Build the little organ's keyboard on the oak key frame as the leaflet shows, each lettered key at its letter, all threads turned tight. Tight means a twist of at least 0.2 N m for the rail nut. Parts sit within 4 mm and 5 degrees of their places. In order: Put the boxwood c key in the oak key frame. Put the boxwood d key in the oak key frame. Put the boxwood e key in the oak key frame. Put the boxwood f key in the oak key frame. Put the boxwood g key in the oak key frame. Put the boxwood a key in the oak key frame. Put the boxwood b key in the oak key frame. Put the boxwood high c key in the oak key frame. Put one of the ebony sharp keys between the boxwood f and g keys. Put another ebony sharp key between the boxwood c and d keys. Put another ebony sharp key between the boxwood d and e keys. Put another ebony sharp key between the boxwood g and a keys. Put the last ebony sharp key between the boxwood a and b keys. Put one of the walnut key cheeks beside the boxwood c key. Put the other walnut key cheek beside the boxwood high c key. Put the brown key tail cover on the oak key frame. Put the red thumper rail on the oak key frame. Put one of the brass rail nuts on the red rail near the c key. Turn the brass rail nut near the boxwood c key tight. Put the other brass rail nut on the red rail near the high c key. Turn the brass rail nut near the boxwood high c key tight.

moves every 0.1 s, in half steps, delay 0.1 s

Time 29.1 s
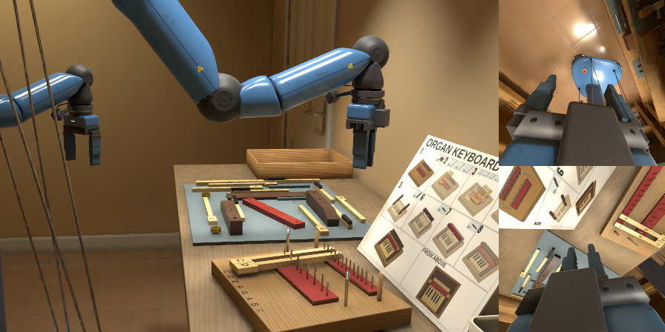C512 R566559537500600499439499421024e491522522 L388581626500600500582500442094e343540563

R550444593501576498500
R544444584501566498500
R536452571501552498500
R527464553501536498500
R517476531501522498500
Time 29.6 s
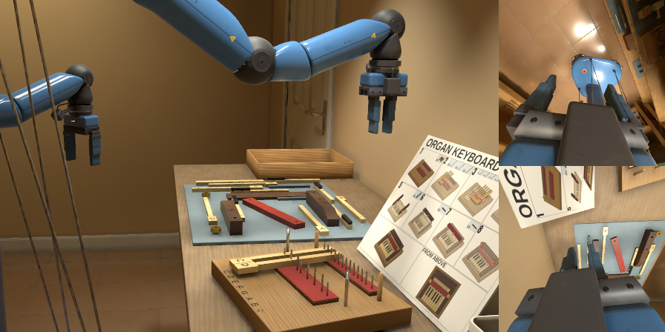C512 R579544561500600499403500474024e506504535 L388581626500600500582500442094e343540563

R507488515
hold
hold
B501501501
B504504501
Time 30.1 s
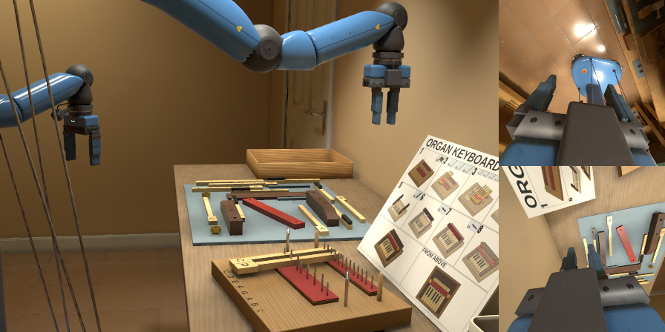C512 R581541566500600500401500484024e509500538 L388581626500600500582500442094e343540563

B510510500
B517518500
B523524501
B528528501
B530530500
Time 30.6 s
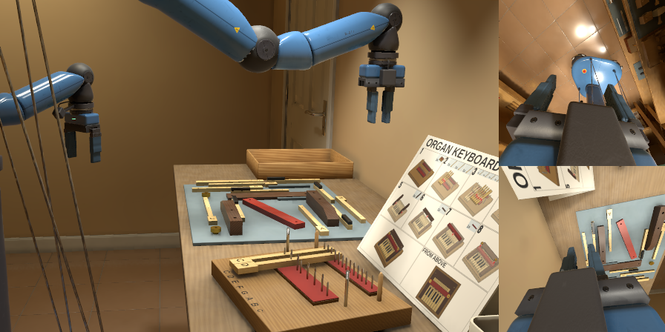C512 R580541575500600500401500484024e507500548 L386581635500600501582500443094e341540572

B531531500
B529530501
B526527501
B521522500
B516516500
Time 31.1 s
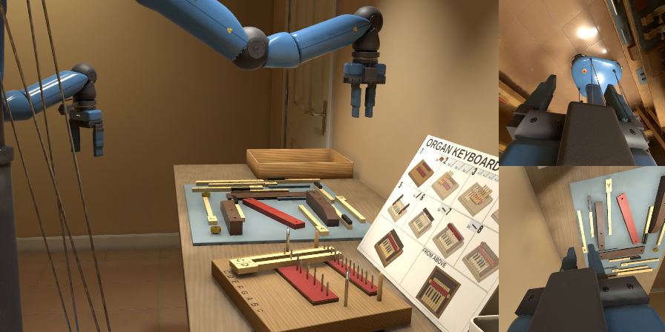C512 R575541600500600499401500483024e502500571 L381581660500600500582500443094e337540595

B510510500
hold
R503500492
hold
hold
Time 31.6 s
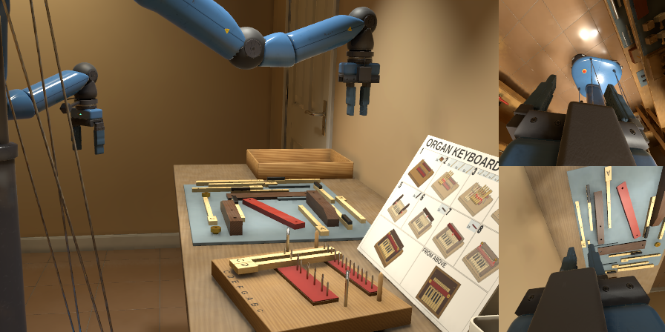C512 R574541607500600499401500483024e501500578 L380581666500600500582500443094e336540602

hold
hold
hold
hold
hold
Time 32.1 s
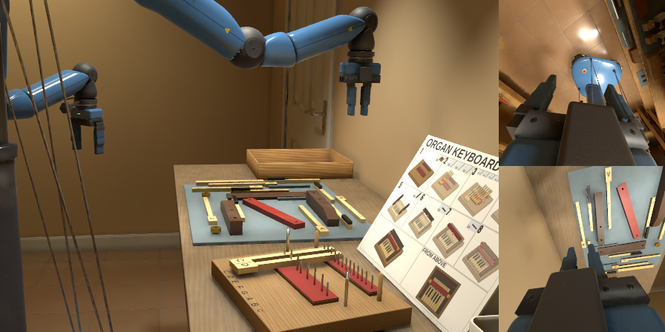C512 R574541606500600500401500483024e501500578 L380581666500600500582500443094e335540602

hold
L501500498
R499508502e500510500 L500510500e500510500
R499522502e500522500 L499522502e500522500
R499534502e500534500 L499532502e500534500
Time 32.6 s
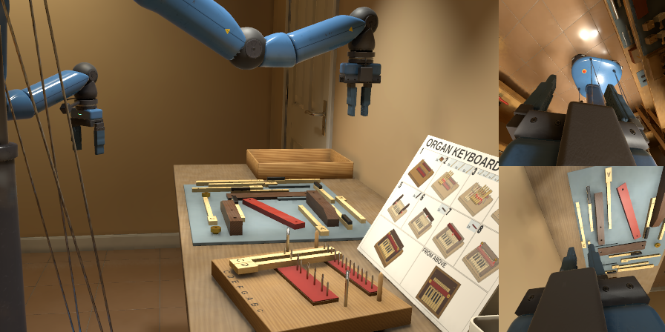C512 R574542606500600500401500483024e501501578 L380582666500600500582500443094e336541602

R500542500e500540500 L500542500e500540500
R501550498e498544499 L500550500e498542499
R501548498e498542499 L498548499e498540499
R500542500e500540500 L498542499e498540499
R500538500e500540500 L500540500e500540500
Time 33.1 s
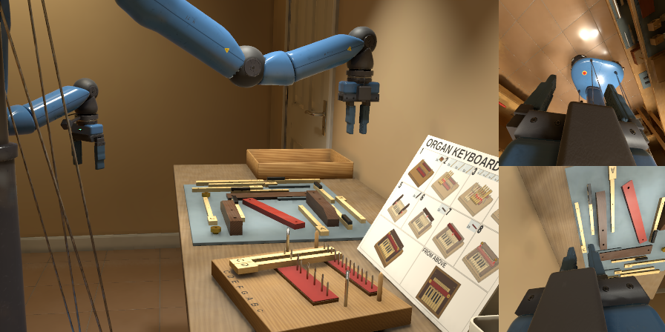C512 R574554606500600500401500483024e501512577 L380594666500600500582500443094e335551602

R500538500e500540500 L500540500e500540500
R500540500e500540500 L500540500e500540500
R500536500e500540500 L500536500e500540500
R498540499e500542500 L500538500e500540500
R500540500e500540500 L500540500e500540500
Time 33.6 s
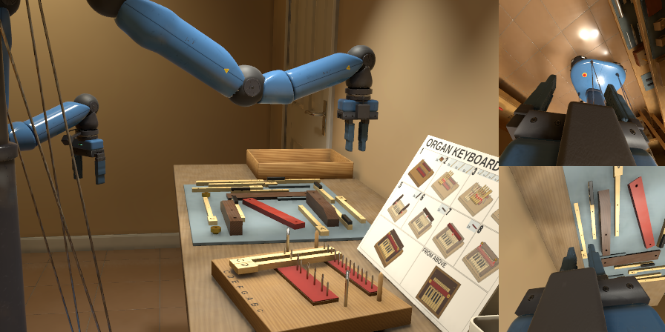C512 R574566606500600500401500483024e501523577 L380605666500600500582500443094e335562601

R500538500e500540500 L500538500e500540500
R500536500e500540500 L500538500e500540500
R500538500e500540500 L500538500e500540500
R500540500e500540500 L500540500e500540500
R500536500e500540500 L500536500e500540500
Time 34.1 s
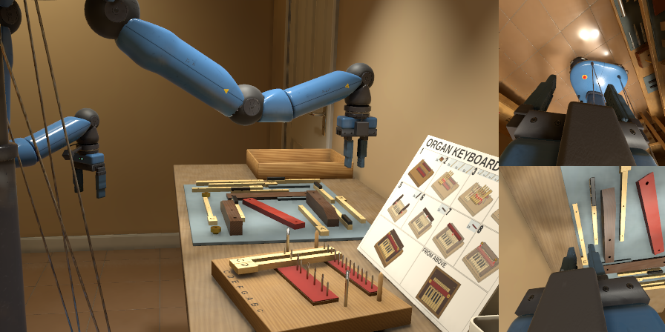C512 R574577606500600500401500483024e501534577 L380617666500600500582500443094e335574602

R498526499e502538501 L500526500e502540501
R500512500e502522501 L500512500e502526501
hold
hold
L498502499
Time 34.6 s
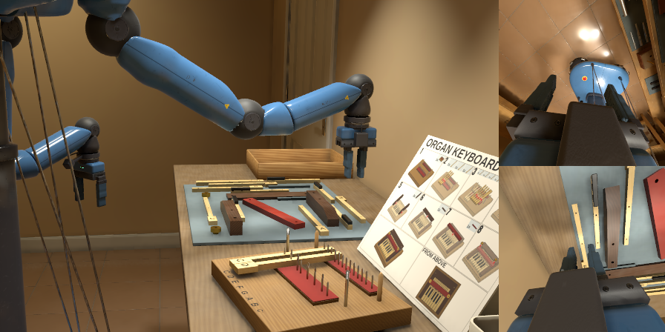C512 R574583606500600500401500483024e501541578 L380622666500600500582500443094e336582602

hold
hold
R502520497
R505538496
R505548496
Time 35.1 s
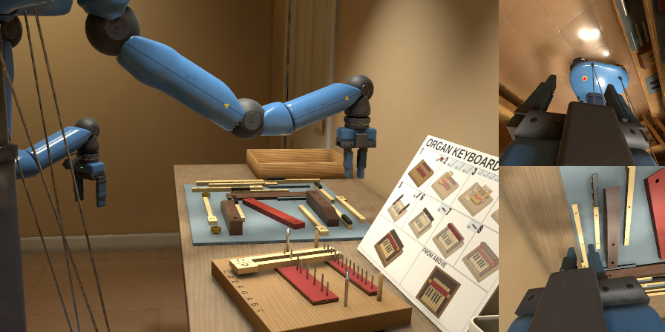C512 R574584606500600500401500483024e501542577 L380622666500600500582500443094e336581602

R503548499
R500538500
R500522500
hold
hold
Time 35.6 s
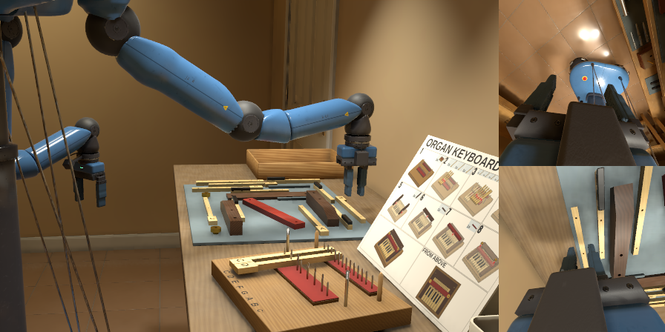C512 R575595606500600500401500483024e501543577 L380622666500600500582500443094e336581602

hold
R500500500
R500502500
R502514501500502500500
R503530499
R503544499
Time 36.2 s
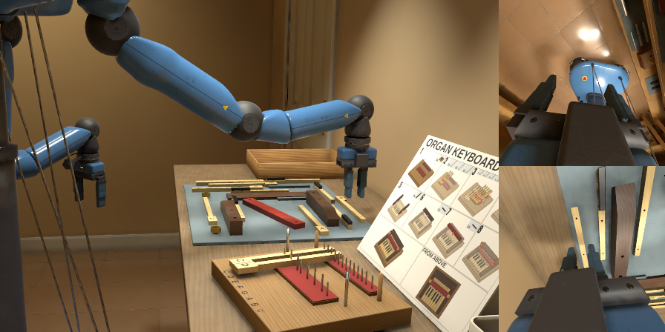C512 R575597606500600500401500484024e501543577 L380622666500600500582500443094e336581602

R500552500
R500540500
R500524500
hold
R498502499
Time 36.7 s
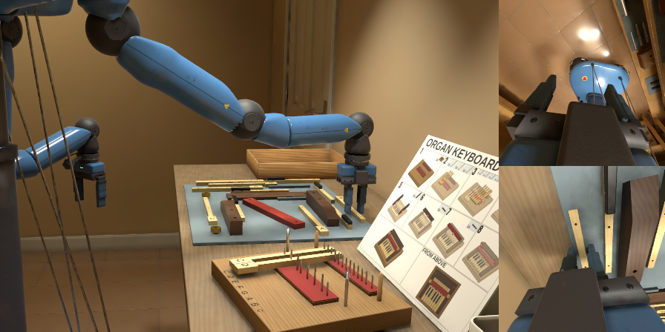C512 R576608606500600500401500484024e501542577 L380623666500600500582500443094e336581602

R498500499500500500476
hold
hold
hold
hold
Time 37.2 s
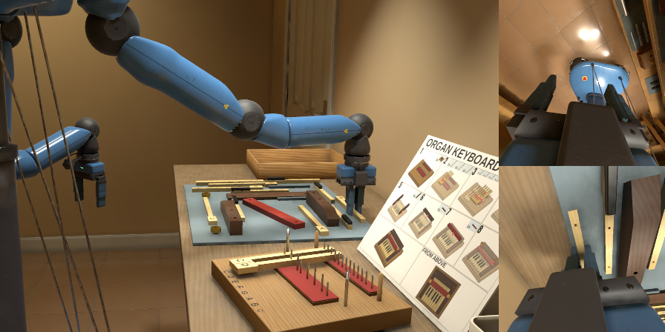C512 R576608605500600500401500484012e501542577 L380623666500600500582500443094e335581602

hold
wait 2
R500484500
R500464500
R500440500
R500424500
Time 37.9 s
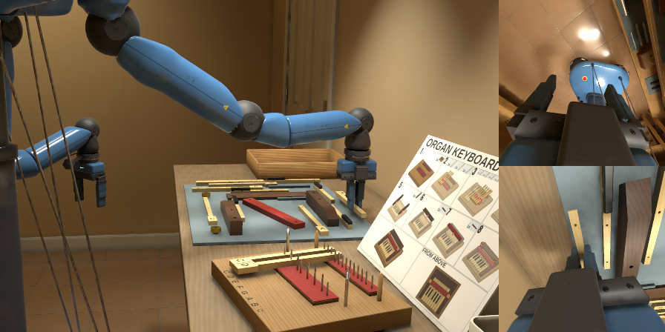C512 R576603606500600500401500484011e501542577 L380623666500600500582500443094e336581602

R500418500
R500422500
R497442501
R500464500
R500482500
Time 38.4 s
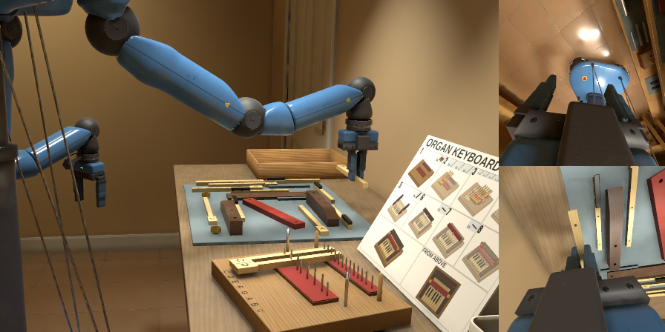C512 R576583606500600500401500484011e502540577 L380623666500600500582500443094e336581602

hold
hold
R500500500
hold
R500496500 L500496500
R500488500e500488500 L500488500e500488500
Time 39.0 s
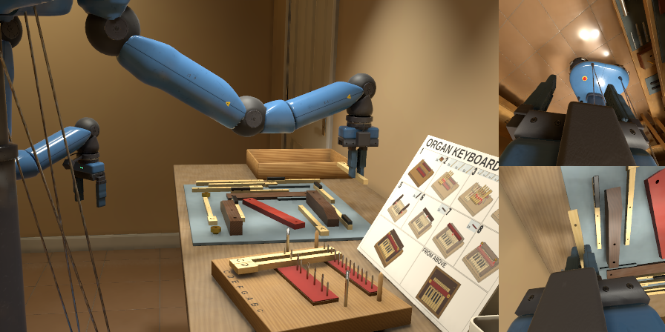C512 R576582606500600500401500484011e502540578 L380622666500600500582500443094e336581602

R500476500e500476500 L500476500e500474500
R500464500e500466500 L500466500e500464500
R498456499e500462500 L498458499e500462500
R498450499e500458500 L500450500e502460501
R498452499e500458500 L500452500e502460501
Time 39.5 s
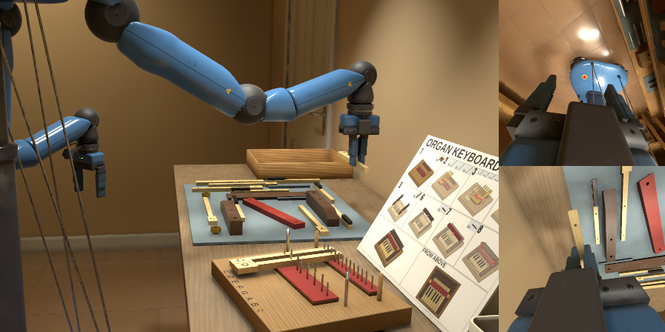C512 R576573606500600500401500484011e503533578 L380613666500600500582500443094e336575602

R500458500e500460500 L500458500e500460500
R500460500e500460500 L498460499e500460500
R500460500e500460500 L498460499e500460500
R500458500e500460500 L500460500e500460500
R500462500e500460500 L500462500e500460500
